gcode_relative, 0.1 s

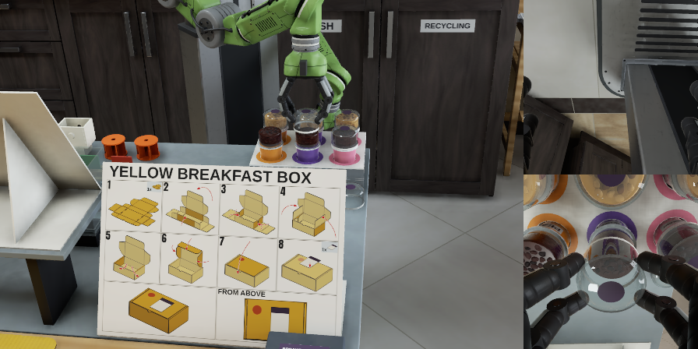R 467 -161 947, 10 -10 -99, 69 73 0, 42, tips 19 -29 146, 18 30 146, -18 29 146, -18 -28 146. L 77 189 598, -25 0 -97, 0 -100 0, 126, tips 18 74 147, 18 -74 147, -18 -74 147, -18 74 147. Base. Camera 1596 -1004 1604, -73 47 -50, 56 83 -5

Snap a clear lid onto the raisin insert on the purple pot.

T1 G91 G1 X0.6 Y0.4 Z-6.7 A0.1 B0.2 C0.0 S27.6
